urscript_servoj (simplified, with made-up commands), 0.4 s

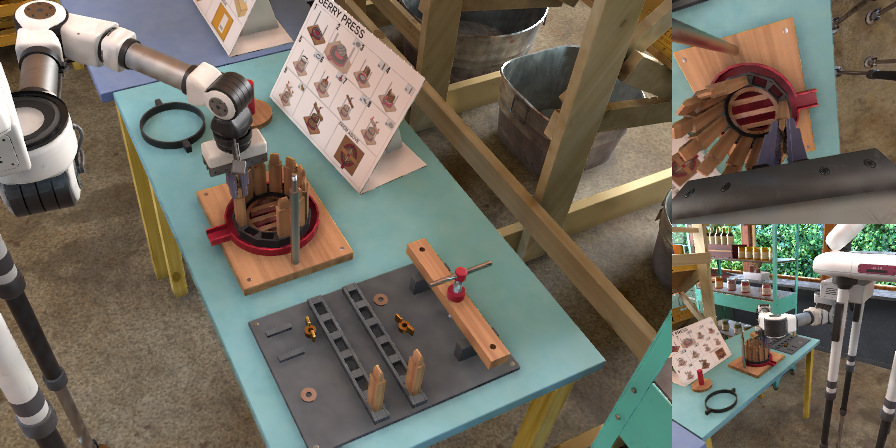R joints -83 93 95 135 91 84 39, 570 96 127, 0 0 -100, -100 0 0, 9. Torso joints 679. Base. Camera 276 -909 1135, 31 61 -73, 91 -42 3
servoj([-1.4549, 1.6297, 1.6540, 2.3480, 1.5886, 1.4674, 0.6795])
rq_move(234)
set_torso([0.679])
set_base([0.000, 0.000, 0.0000])

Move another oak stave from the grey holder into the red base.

servoj([-1.4577, 1.6413, 1.6290, 2.3496, 1.5628, 1.4766, 0.6816])
rq_move(217)
